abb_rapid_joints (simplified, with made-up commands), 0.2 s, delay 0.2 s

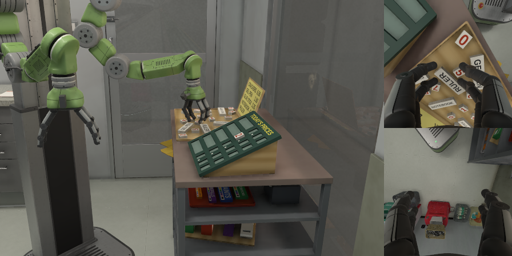R joints 4 -14 73 55 118 150 61, 494 -229 210, 0 0 -100, 61 80 0, 126, tips 18 -74 147, 18 74 147, -18 74 147, -18 -74 147. L joints 44 -29 58 71 141 116 104, 344 455 87, 7 8 -99, -99 -12 -8, 42, tips 18 29 147, 18 -29 147, -18 -29 147, -18 28 146. Torso joints 847. Base. Camera 1389 -689 565, -65 69 -32, 73 69 1
T_ROB_R: MoveAbsJ [4.4,-14.5,72.9,55.2,117.9,150.3,60.8], v10, fine, tool0;
T_ROB_R: g_MoveTo 126.1;
T_ROB_R: Set_thumb [18.4,-73.8,146.7];
T_ROB_R: Set_index [18.4,73.7,146.7];
T_ROB_R: Set_middle [-18.4,73.7,146.7];
T_ROB_R: Set_ring [-18.4,-73.7,146.7];
T_ROB_L: MoveAbsJ [44.0,-28.6,58.0,71.2,140.9,115.6,104.3], v10, fine, tool0;
T_ROB_L: g_MoveTo 41.7;
T_ROB_L: Set_thumb [18.4,28.7,146.7];
T_ROB_L: Set_index [18.4,-29.0,146.5];
T_ROB_L: Set_middle [-18.4,-28.6,146.5];
T_ROB_L: Set_ring [-18.4,28.3,146.4];
Set_torso [846.9];
Set_base [0.0,0.0,0.0];

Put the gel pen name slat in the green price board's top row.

T_ROB_R: MoveAbsJ [4.4,-14.4,72.8,55.2,117.9,150.2,60.9], v10, fine, tool0;
T_ROB_L: MoveAbsJ [58.2,-28.7,56.8,69.3,139.9,118.7,102.4], v300, fine, tool0;
T_ROB_L: g_MoveTo 41.5;
T_ROB_L: Set_thumb [18.4,28.8,146.7];
T_ROB_L: Set_index [18.4,-29.1,146.4];
T_ROB_L: Set_middle [-18.4,-28.9,146.6];
T_ROB_L: Set_ring [-18.4,28.6,146.5];
